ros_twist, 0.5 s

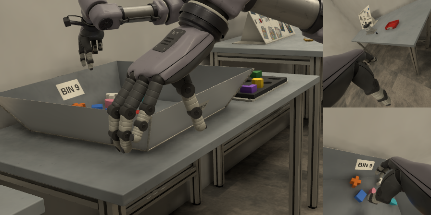R 333 -546 901, -1 -1 -100, -9 -100 1, 60, tips 15 9 124, 24 84 126, 5 84 125, -11 40 66, -27 38 59. L 488 386 956, 0 0 -100, -100 0 0, 96, tips 15 12 123, 26 -105 124, 5 -106 125, -16 -106 122, -40 -102 103. Base. Camera 721 938 1149, -38 -89 -26, -91 41 -6

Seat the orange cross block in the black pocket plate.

right_twist: {linear: {x: 0.000, y: 0.000, z: 0.000}, angular: {x: 0.00, y: 0.00, z: 0.00}}
right_gripper: {position: 0.060}
right_thumb: {thumb_x: 0.000, thumb_y: 0.000, thumb_z: 0.000}
right_index: {index_x: 0.000, index_y: 0.000, index_z: 0.000}
right_middle: {middle_x: 0.000, middle_y: 0.000, middle_z: 0.000}
right_ring: {ring_x: 0.000, ring_y: 0.000, ring_z: 0.000}
right_little: {little_x: 0.000, little_y: 0.000, little_z: 0.000}
left_twist: {linear: {x: 0.000, y: 0.000, z: 0.000}, angular: {x: 0.00, y: 0.00, z: 0.00}}
left_gripper: {position: 0.096}
left_thumb: {thumb_x: 0.000, thumb_y: 0.000, thumb_z: 0.000}
left_index: {index_x: 0.000, index_y: 0.000, index_z: 0.000}
left_middle: {middle_x: 0.000, middle_y: 0.000, middle_z: 0.000}
left_ring: {ring_x: 0.000, ring_y: 0.000, ring_z: 0.000}
left_little: {little_x: 0.000, little_y: 0.000, little_z: 0.000}
cmd_vel: {linear: {x: 0.014, y: -0.001}, angular: {z: 0.013}}
